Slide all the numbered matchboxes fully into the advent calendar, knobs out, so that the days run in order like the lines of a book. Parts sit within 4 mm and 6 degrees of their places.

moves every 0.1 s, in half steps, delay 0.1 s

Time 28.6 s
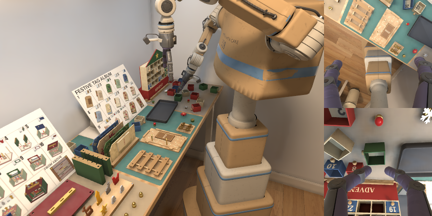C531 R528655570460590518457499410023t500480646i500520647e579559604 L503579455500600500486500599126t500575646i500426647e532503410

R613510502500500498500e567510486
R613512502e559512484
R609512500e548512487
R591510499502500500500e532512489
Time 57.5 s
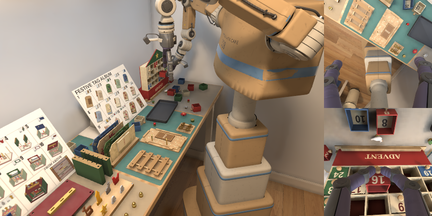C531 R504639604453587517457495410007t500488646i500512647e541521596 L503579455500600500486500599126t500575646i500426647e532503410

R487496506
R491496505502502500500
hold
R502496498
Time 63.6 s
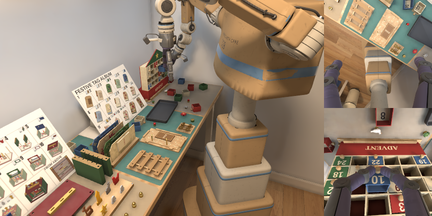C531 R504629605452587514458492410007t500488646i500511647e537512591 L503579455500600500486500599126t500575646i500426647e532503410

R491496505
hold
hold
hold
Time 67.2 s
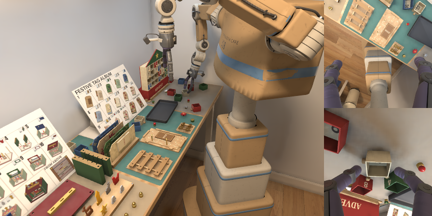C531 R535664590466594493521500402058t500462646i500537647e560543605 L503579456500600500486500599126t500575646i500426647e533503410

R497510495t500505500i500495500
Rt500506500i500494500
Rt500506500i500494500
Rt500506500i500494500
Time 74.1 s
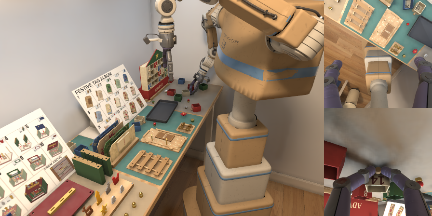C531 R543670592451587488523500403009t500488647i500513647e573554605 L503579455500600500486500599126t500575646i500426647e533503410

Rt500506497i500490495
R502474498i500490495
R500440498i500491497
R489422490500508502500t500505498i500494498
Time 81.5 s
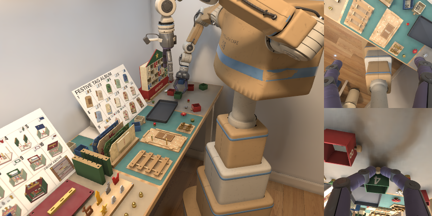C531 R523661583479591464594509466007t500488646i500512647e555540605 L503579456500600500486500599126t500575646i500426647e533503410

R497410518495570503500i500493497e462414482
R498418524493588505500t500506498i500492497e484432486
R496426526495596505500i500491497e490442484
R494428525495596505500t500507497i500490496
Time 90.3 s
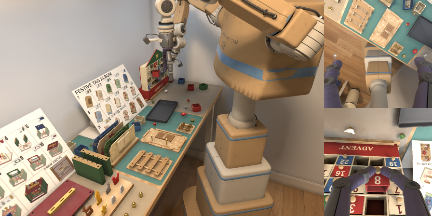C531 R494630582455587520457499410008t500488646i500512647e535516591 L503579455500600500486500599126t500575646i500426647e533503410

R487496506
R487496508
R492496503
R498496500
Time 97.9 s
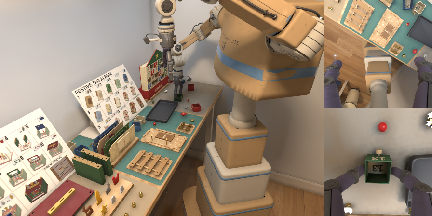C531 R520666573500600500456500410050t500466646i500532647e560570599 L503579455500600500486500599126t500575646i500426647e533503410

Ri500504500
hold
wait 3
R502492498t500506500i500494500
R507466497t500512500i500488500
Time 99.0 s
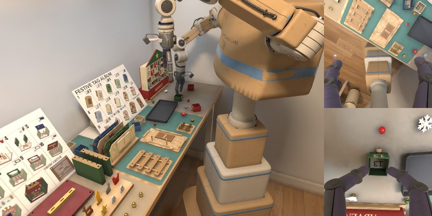C531 R523658572490599506456501410028t500478646i500522647e562560603 L503579455500600500486500599126t500575646i500426647e533503410

R538500477515500535500t500501500i500498499
R533502481514500530500t500505500i500494499
R525502483511500524500t500501501i500501501e544508502
R520502485509500522500t500501500i500498500e565528495
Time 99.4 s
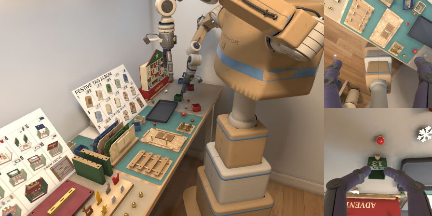C531 R529659568469594515456500410019t500481645i500517645e569558604 L503579455500600500486500599126t500575646i500426647e533503410

R520500489509500522500i500502501
R523500493511500522500t500499500
R526500500513500520500
R520500503512500514500
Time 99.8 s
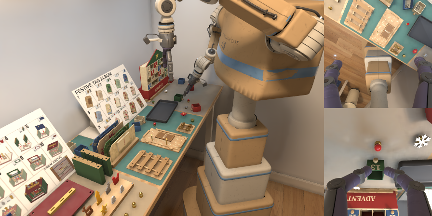C531 R533659566458588520456499410022t500480646i500518646e589571598 L503579455500600500486500599126t500575646i500426647e533503410

hold
hold
hold
hold
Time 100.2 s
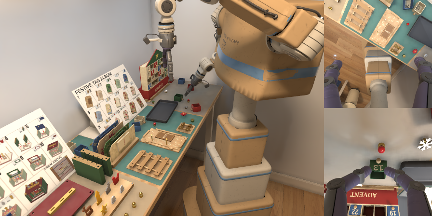C531 R534659567455587522456500410022t500480646i500519646e593574595 L503579455500600500486500599126t500575646i500426647e533503410

R500502498
R488526502
R475550508500502502500
R472550510
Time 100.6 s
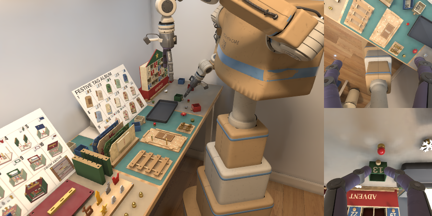C531 R531665568455586523455500411022t500480646i500519646e591577594 L503579455500600500486500599126t500575646i500426647e533503410

R483534506t500504500i500496500
R493516503
R500504500i500496500
Rt500504500i500496500
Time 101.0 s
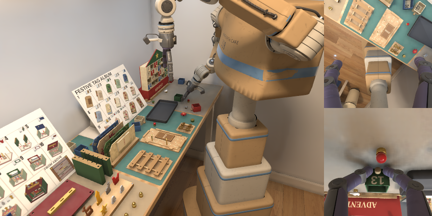C531 R528670569455586523455500411015t500484646i500515646e590579594 L503579455500600500486500599126t500575646i500426647e533503410

Ri500496500
Rt500504500i500496500
Rt500504500i500496500
Rt500499500i500499500
R502494498t500503499i500495498
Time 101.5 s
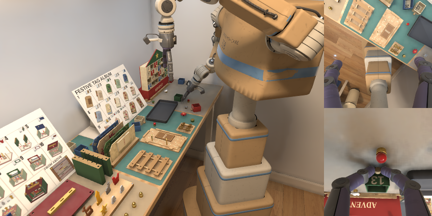C531 R528670569455586523455500411009t500487646i500512647e590578594 L503579455500600500486500599126t500575646i500426647e533503410

R500468498t500505498i500490496
R498436498t500505498i500493497
R483416493
R461412488501500504500t500505498i500493497
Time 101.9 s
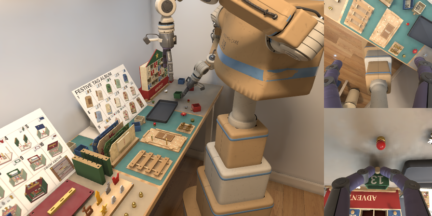C531 R527660569455586522455500411007t500487646i500511646e587572598 L503579455500600500486500599126t500575646i500426647e533503410

R436422484503498507500t500506498i500492497e442470522
R422436480503498508500e418464522
R430454484503498507500e422464519
R449466488501498504500i500491497e442476510
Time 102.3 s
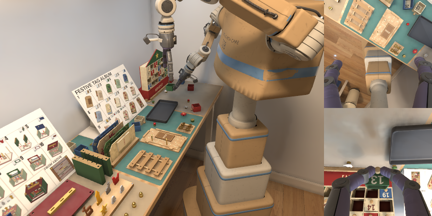C531 R511646566450584523456499410007t500488646i500511646e573566602 L503579455500600500486500599126t500575646i500426647e533503410

R465474493501498504500e460498498
R464476495e461530488
R447480506500500502500e459546476
R426482523
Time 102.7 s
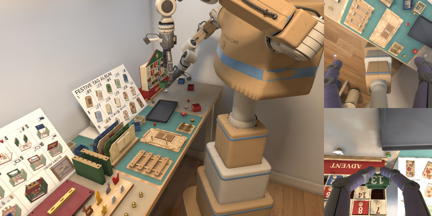C531 R501641565447582523457498410007t500487646i500511646e565569600 L503579455500600500486500599126t500575646i500426647e533503410

R427488528
R442492524
R470496514
Rt500505498i500493497
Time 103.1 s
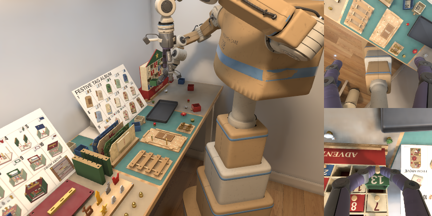C531 R489640570448582524457499410007t500487646i500511646e560572598 L503579456500600500486500599126t500575646i500426647e533503410

Rt500503499i500496498
hold
hold
hold
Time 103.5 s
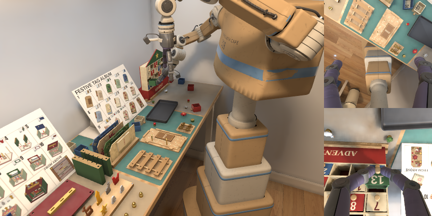C531 R489640570448582524457499410008t500487646i500511646e560572598 L503579455500600500486500599126t500575646i500426647e533503410

R500496498505502509500
R498494498508502513500
R498494500508502511500
R496494501
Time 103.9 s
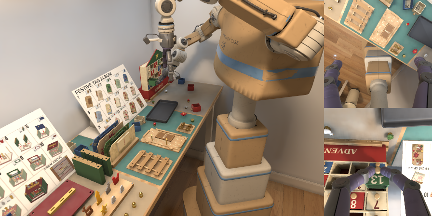C531 R488640571443578527456500410008t500487646i500511646e562572599 L503579455500600500486500599126t500575646i500426647e533503410

R489494504
R485494506
hold
hold
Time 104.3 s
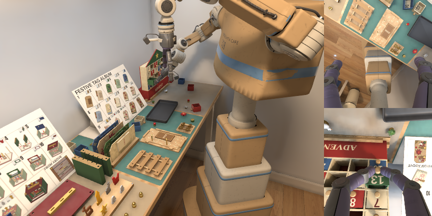C531 R486640572443577528456500410008t500487646i500511646e562572598 L503579455500600500486500599126t500575646i500426647e533503410

R502494498
hold
hold
R485498508
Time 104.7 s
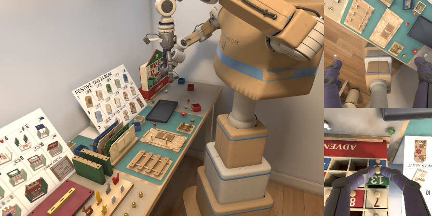C531 R486639572443577528456500410008t500487646i500511646e562571598 L503579455500600500486500599126t500575646i500426647e533503410

R467498515
R461496518
R465496515t500502499i500497499
R478496509t500501500i500499500
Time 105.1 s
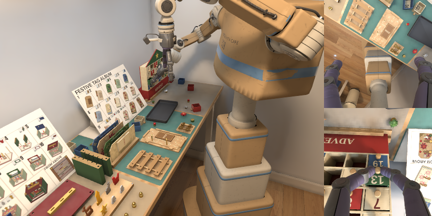C531 R478640575443577528456500410008t500487646i500511646e559573597 L503579455500600500486500599126t500575646i500426647e533503410

R491496505t500499500i500501500
Rt500497500i500503500
R507494497t500495500i500505500
R532496487t500494500i500506500
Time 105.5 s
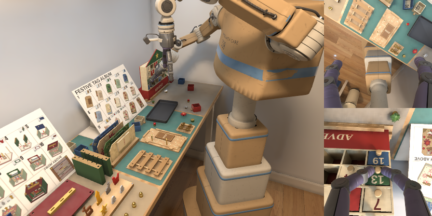C531 R477640576443577528456500410013t500484646i500514647e559573597 L503579455500600500486500599126t500575646i500426647e533503410

R561498481500496498500t500495500i500506500
R585504498499474490500t500485500i500516500
R592508522499450482500t500482500i500519500
R586510537500434476500e448296523 Le501500506
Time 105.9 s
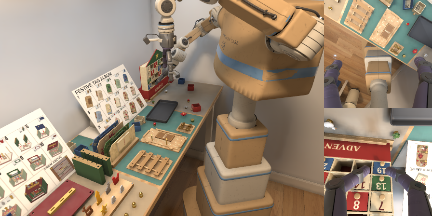C531 R492641577444581518471502404041t500470646i500528647e562553605 L503579455500600500486500599126t500575646i500426647e533503410

R578512546500428474500t500493500
R576510560500430474500
R584510563500430474500
R589510566502430474500
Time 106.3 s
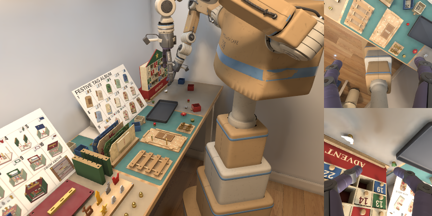C531 R509645587459591493522503403057t500463646i500537647e551527602 L503579455500600500486500599126t500575646i500426647e533502410

R588512561507430477500
R585514557513426478500
R581514554521420479500e473502490
R581514554525416479500
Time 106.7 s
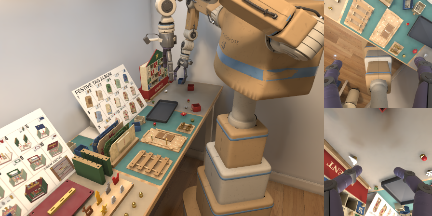C531 R527648599480597485570503428057t500463646i500537647e547524600 L503579456500600500486500599126t500575646i500426647e533502410

R583514555527416480500
R578514550525426481500
R567512542520440485500e496516501
R547506527514460490500e507510505
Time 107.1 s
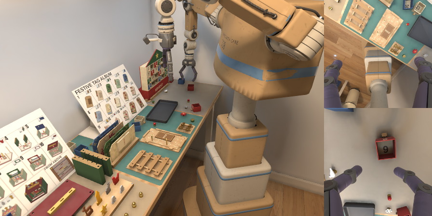C531 R543652610498600496597501475057t500463646i500537647e544527599 L503579455500600500486500599126t500575646i500426647e533502410

R523500511507482497500
hold
hold
R501502496
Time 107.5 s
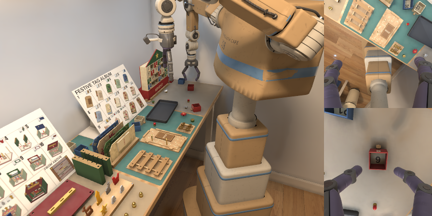C531 R545653612500600499598500483057t500463646i500537647e545527600 L503579455500600500486500599126t500575646i500426647e533502410

R503528496502500498500
R503556496e543556525
R504558499e555562526
R502542498t500505500i500495500
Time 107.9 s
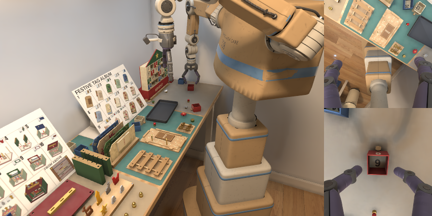C531 R545662612501600500598499483057t500463646i500537647e552536603 L503579456500600500486500599126t500575646i500426647e533502410

R502522498
R502508498t500505500i500495500
Rt500505500i500495500
R502498498t500505500i500495500
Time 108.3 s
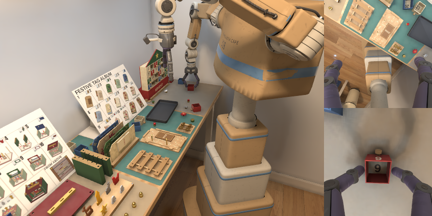C531 R545666612501600500598499483047t500469646i500532647e555540604 L503579455500600500486500599126t500575646i500426647e533502410

Rt500505500i500495500
Rt500506500i500495500
Rt500503499i500496499
R503492496500502500500t500506498i500491497
R503478496500510500500t500506498i500489497
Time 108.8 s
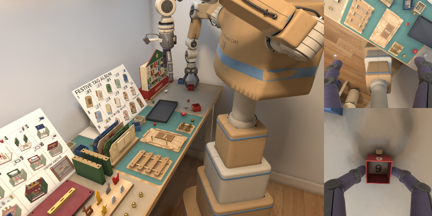C531 R545666612501600500598499483041t500472646i500529647e555540604 L503579455500600500486500599126t500575646i500426647e533503410

R500462498500522500500t500508498i500489497
R502466498500548500500
R502480498500572500500
R502492498500584500500t500507498
